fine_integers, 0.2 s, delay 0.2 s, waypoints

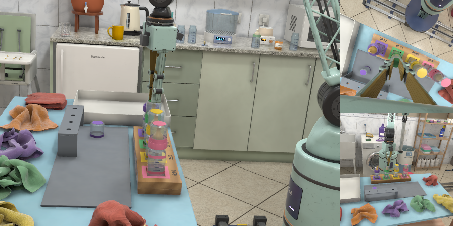R 624 -136 226, 0 0 -100, -28 96 0, 20. Base. Camera 732 1453 683, -10 -95 -31, -99 8 8
62380,-13610,22573,4405,-31101,25,2025,0,0,0

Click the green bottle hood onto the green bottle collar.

62378,-13613,22558,4405,-31197,-70,1991,5,18,-2
